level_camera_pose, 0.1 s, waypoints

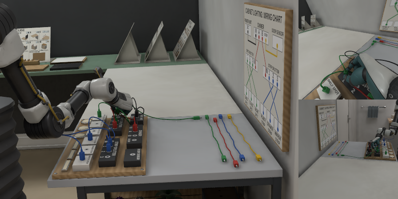R -153 476 1672, -30 73 61, 90 0 44, 1, tips 15 35 124, 16 58 126, 7 44 65, -10 42 57, -22 42 52. Base. Camera 1363, -1 25 97, 100 6 0
R462619668470573561590500544001t500500500i500500500m500500500r500500500l500500500 B500500500

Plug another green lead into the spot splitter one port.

R462620668470574560590500544000t501507499i501492498
